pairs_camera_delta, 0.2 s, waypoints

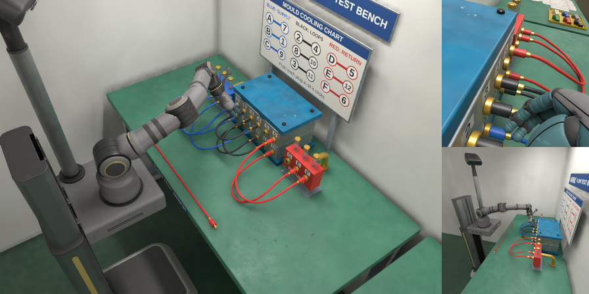R 63 -148 1595, 41 35 84, 34 80 -49, 26, tips 12 20 104, 20 59 105, 5 59 105. Base. Camera 1190, 0 -69 -72

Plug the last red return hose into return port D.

position x=-14 y=-10 z=-31 grip=-1 thumb thumb_x=+0 thumb_y=+0 thumb_z=+0 index index_x=+0 index_y=+0 index_z=+0 middle middle_x=+0 middle_y=+0 middle_z=+0 | base forward=+0 left=+0 turn_left=+0.0
